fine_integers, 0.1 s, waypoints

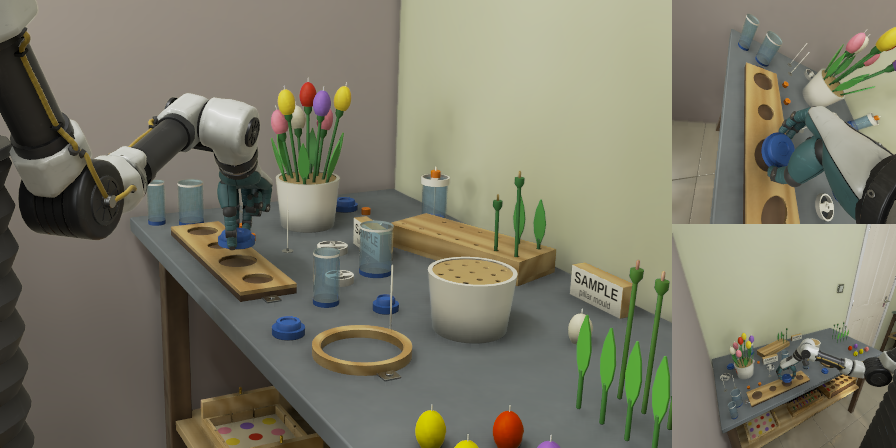R 564 -210 61, 0 0 -100, 97 25 0, 53, tips 15 12 125, 24 80 125, 6 80 125, -10 42 56, -22 42 51. Base. Camera -781 -861 523, 90 32 -29, 34 -94 1
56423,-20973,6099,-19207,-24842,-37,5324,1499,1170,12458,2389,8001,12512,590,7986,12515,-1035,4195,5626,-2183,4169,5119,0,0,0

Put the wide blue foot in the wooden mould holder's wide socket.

56415,-21104,5421,-19258,-24806,-65,3842,1595,2347,12369,2331,7388,12453,590,7368,12413,-963,4147,5675,-2114,4081,5180,6,-12,3
